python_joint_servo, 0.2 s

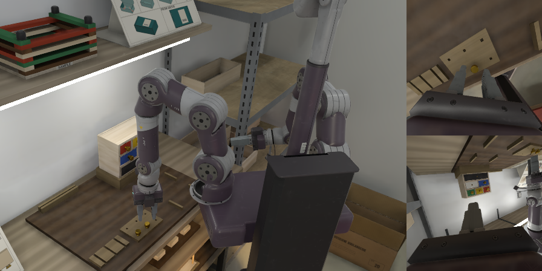R joints 4 25 49 98 -80 -74 9, 421 1 211, 26 93 -26, -96 28 1, 0. L joints 56 12 50 120 -7 -4 134, 186 371 78, 2 2 -100, 5 -100 -2, 36. Torso joints 772. Base. Camera -866 490 1042, 83 -23 -51, -22 -97 8
right.servo_j([0.062, 0.430, 0.851, 1.716, -1.396, -1.284, 0.162])
right.gripper.move(0.000)
left.servo_j([0.974, 0.212, 0.873, 2.094, -0.120, -0.065, 2.340])
left.gripper.move(0.036)
torso.move(0.772)
base.move(0.000, 0.000, 0.000)

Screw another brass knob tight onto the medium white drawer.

left.servo_j([0.976, 0.221, 0.867, 2.088, -0.106, -0.039, 2.330])
